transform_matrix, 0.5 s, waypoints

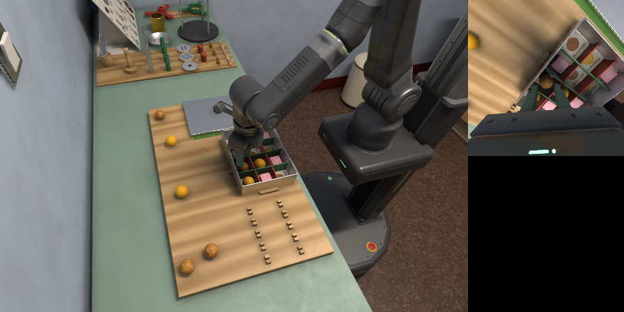R 519 30 90, 0 0 -100, -73 -68 0, 33. Base. Camera 721 536 749, -21 -61 -77, -96 28 3
matrix: 0.684 -0.729 -0.003 0.519 -0.729 -0.684 0.001 0.030 -0.003 0.001 -1.000 0.090; gripper: 0.033
base: 0.000 0.000 0.000

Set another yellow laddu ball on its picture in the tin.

matrix: 0.690 -0.723 -0.003 0.583 -0.723 -0.690 0.001 0.040 -0.003 0.001 -1.000 0.120; gripper: 0.041
